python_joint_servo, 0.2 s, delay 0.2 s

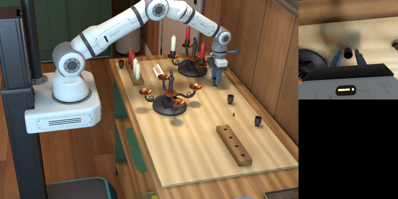R joints -8 58 65 0 57 8, 743 93 46, -1 0 -100, 0 -100 0, 43. Torso joints 489. Base. Camera -6 -1535 998, 22 83 -52, 97 -24 3
arm.servo_j([-0.137, 1.011, 1.134, -0.002, 1.002, 0.133])
arm.gripper.move(0.043)
torso.move(0.489)
base.move(0.000, 0.000, 0.000)

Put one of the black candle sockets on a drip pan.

arm.servo_j([-0.137, 1.016, 1.138, -0.002, 0.994, 0.133])
arm.gripper.move(0.020)
